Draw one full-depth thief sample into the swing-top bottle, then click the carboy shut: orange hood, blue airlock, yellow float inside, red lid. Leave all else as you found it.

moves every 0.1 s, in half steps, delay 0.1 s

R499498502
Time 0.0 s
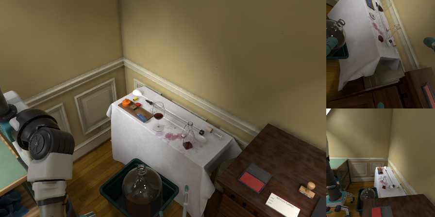C540 R521750390509540591592462508175t500404700i583548700m417548700e426706308

R500486507500498500500t500501501i498499501m502499501
R500470513500494500500t500511503i486492504m514492504
R505440524500488500500t500502500i498499500m502499500
R508414533500484500500t500504498i498499498m502499498
R512386544500478500500t500507498i496498497m504498497
R515368551500474500500t500510499i492496499m508496499e587448500
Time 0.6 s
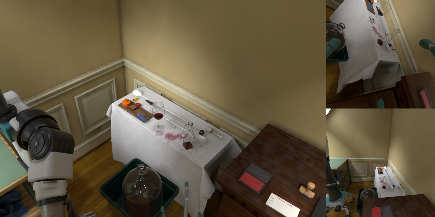C540 R521743393504540592591462512167t500409700i577545701m423545701e430702306

R514356555500470500500t500512500i491495500m509495500e597444507
R516350556500470500500t500512500i490494500m510494500
R516348556500470500500t500512500i490494500m510494500
R516350556500470500500t500505501i494496501m506496501
R512362554500474500500t500521500i474485500m526485500
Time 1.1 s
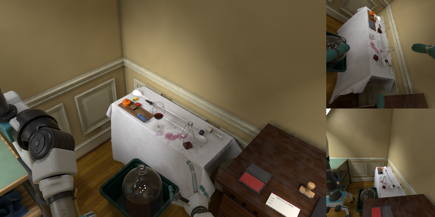C540 R524714403486540591587462530128t500430699i561536700m439536700e449690307

R512380548500476500500t500501500i499499500m501499500
R507406538500482500500t500513499i484491499m516491499
R504430525501486498500t500491499i511506499m489506499
R498458516i509505499m491505499
R497478508t500491500
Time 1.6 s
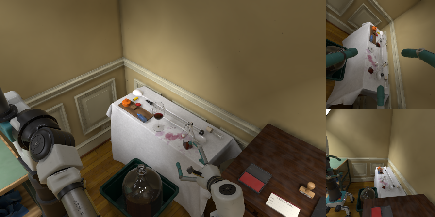C540 R526691412472541587581462544096t500443700i546526700m454526700e465678312

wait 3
R497498500
hold
R496496499
R494496501
hold
hold
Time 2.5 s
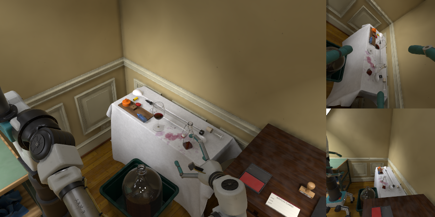C540 R526689413471540587581461545119t500434700i557533699m443533699e466678312

hold
hold
R496504499e504510505
R496516499e505526506
R497534500e505544506
R497550500e505558506
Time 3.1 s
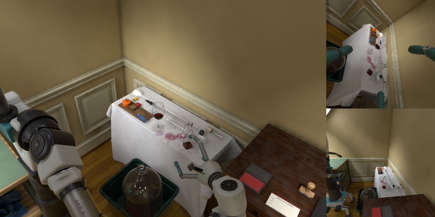C540 R525690413471540587580461545119t500434700i557533699m443533699e466679313

R497562500e502566507
R497560500e502562507
R496554502e504554505
R496548502e505552504
R496552502e505556504
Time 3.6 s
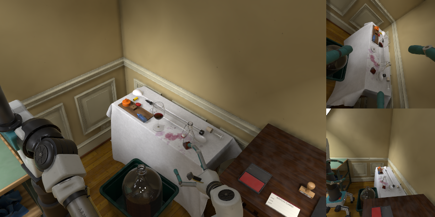C540 R526703413471540587581461545119t500434700i557533699m443533699e466691314

R497554500e504560505
R497552500e504558505
R497550500e504556505
R494552501e504556505
R496550499e504554505
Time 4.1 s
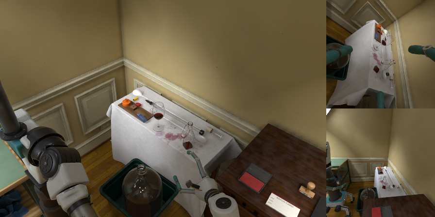C540 R526714413471540587581461545119t500434700i557533699m443533699e466703314

R497546500e504552505
R497544500e505550506
R497542500e504550505
R496542499e504552505
R496534499e505552506
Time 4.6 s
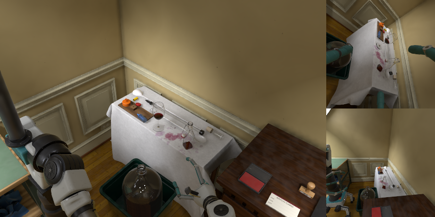C540 R526724413471540587580461545119t500434700i557533699m443533699e466714315

R496520499e504540505
hold
hold
hold
hold
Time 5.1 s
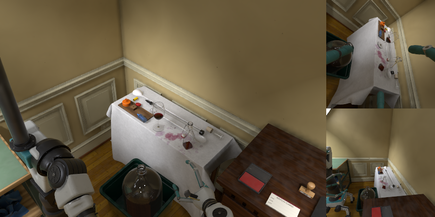C540 R525727413471540587581461545119t500434700i557533699m443533699e466722315

hold
B500498502
B500493507
B500486514
B500479521
B500471528
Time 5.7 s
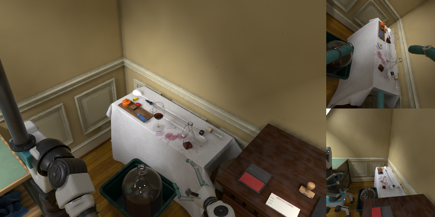C540 R527727415469540586580461547119t500434700i557533699m443533699e470722316

B501464534
B501459540
B502454546
B502449552
B503445556
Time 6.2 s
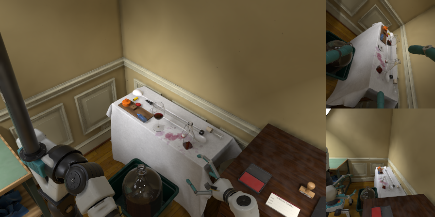C540 R541728423458540582573461556119t500434700i557533699m443533699e497722318

B503441559
B503438562
B503435564
B503434566
B504434566
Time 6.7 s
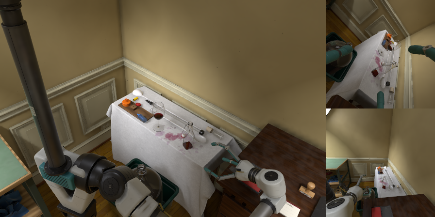C540 R560728442442540571559461571119t500434700i557533699m443533699e540722330

B504434566
R494496501500500500500 B504435565
B503437564
B503440561
B502443557
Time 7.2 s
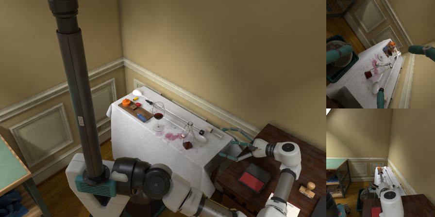C540 R577728467427540555541462583119t500434700i557533699m443533699e583722353

B502447553
B502451549
B502456543
B501463537
B501469531
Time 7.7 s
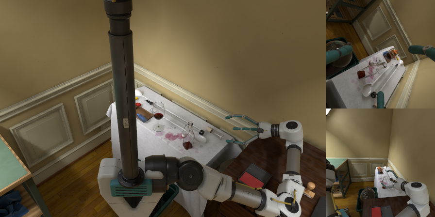C540 R585728489418540541525462589119t500434700i557533699m443533699e612722378

B500476525
B500483518
B500490510
hold
hold
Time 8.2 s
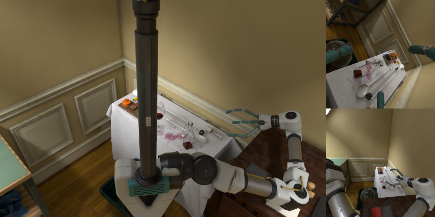C540 R588728499415540534518462591119t500434700i557533699m443533699e623722391

hold
hold
R501500498
hold
hold
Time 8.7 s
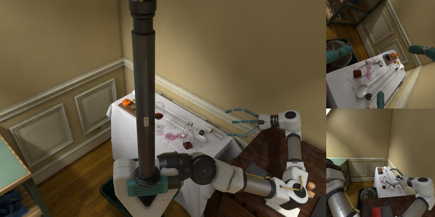C540 R587727499415540534518461590119t500434700i557533699m443533699e623722391

hold
hold
R490482507507502500500t500502500i498499500m502499500
R480464517514504501500t500505500i493496500m507496500
R465436534526508502500t500520499i475485499m525485499
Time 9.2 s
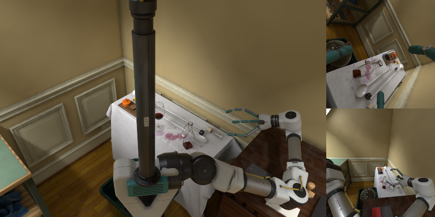C540 R587727500415539535519460590116t500435700i556532699m444532699e623722391

R452416544536510502500t500503500i497499500m503499500
R445400554543512502500t500502500i501501500m499501500
R440392560546512502500t500504500i501501500m499501500
R438390564548512503500t500512500i490494500m510494500
R437388565548512503500t500512500i490494500m510494500
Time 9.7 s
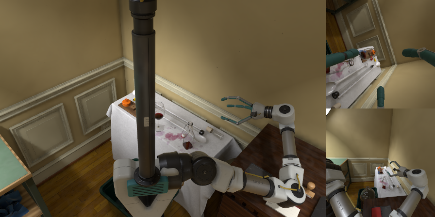C540 R578709511418528550525439575089t500449699i544526699m456526699e623724393

R437388565549514504500t500512500i490494500m510494500
R438388564549514504500t500507500i495497500m505497500
R438390564550514502500t500513498i483490497m517490497
R440390565550516502500t500502500i499499500m501499500
R446390567549518501500t500504500i495497500m505497500
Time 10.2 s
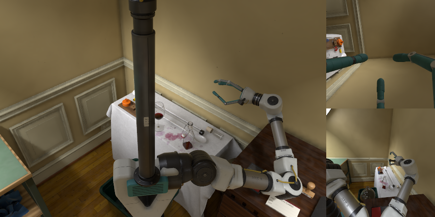C540 R566685527423508563531417548047t500468698i525515698m475515698e623723402

R452390564546520502500t500498501i504502501m496502501
R461394563543524499500
R469396562541528498500
R476398562540532497500
R483402560540534497500
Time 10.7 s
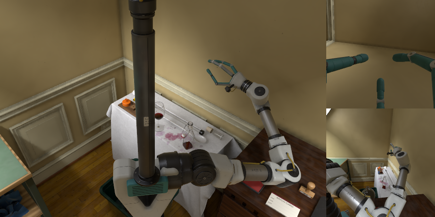C540 R559662542433487573534407515054t500466699i529516699m471516699e623718412

R489404559537536497500
R493408557535538496500
R497416555530536497500
R499424549526534495500
R500434547524532495500
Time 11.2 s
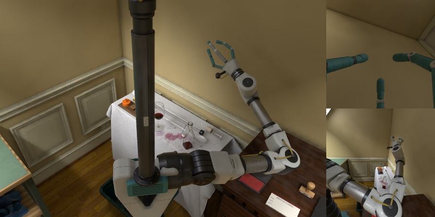C540 R559643555452470582531406484054t500466699i529516699m471516699e623709422

R504444545519532494500
R508452546515534493500e489468542
R514460548510536490500e489468539
R521468553507542488500
R529478559501546486500
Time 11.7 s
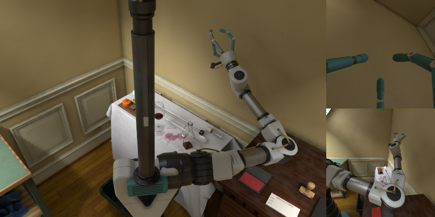C540 R563632565470462588520408466054t500466699i529516699m471516699e622701431

R533490559496548485500
R538502560491546481500
R539516559487544480500
R540530557482542477500
R538548553478536476500
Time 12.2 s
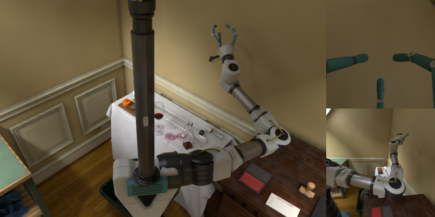C540 R573633579495468595497405468054t500466699i529516699m471516699e618698441

R536564549472530474500
R533580542466522472500
R528592536463514470500
R525600531460508470500
R521604525460504470500
